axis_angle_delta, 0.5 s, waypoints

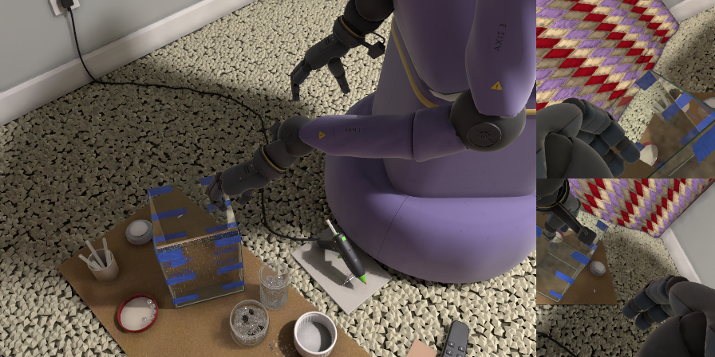R 336 34 386, -9 0 -100, 100 0 -9, 83, tips 17 -11 104, 26 92 107, 7 92 107. L 516 224 266, 13 3 -99, -96 -25 -13, 25, tips 16 -20 106, 26 -61 107, 7 -61 107. Camera 457 747 942, -1 -65 -76, -100 2 0

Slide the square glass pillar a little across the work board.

right position: 0.0 0.0 0.0; rotation: 0.03 -1.00 0.05 0.4
left position: -0.1 0.0 -3.6; rotation: -0.05 -0.40 -0.92 0.5; gripper: 0.3; thumb: 0.2 -1.8 -0.4; index: 0.0 1.3 -0.4; middle: 0.0 0.8 -0.2
